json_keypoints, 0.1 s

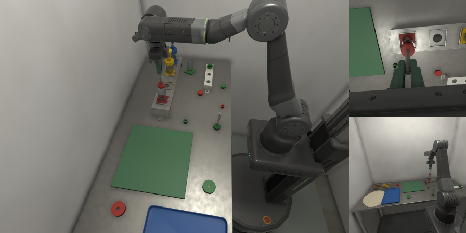R 629 -128 267, 0 0 -100, 0 -100 0, 9. Base. Camera 433 556 824, 12 -61 -78, -99 -17 -2
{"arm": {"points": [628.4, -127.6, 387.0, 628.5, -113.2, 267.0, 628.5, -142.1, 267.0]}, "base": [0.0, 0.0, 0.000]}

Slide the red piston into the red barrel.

{"arm": {"points": [628.3, -127.4, 379.2, 628.5, -117.4, 259.2, 628.5, -137.4, 259.2]}, "base": [-0.1, -0.1, 0.000]}
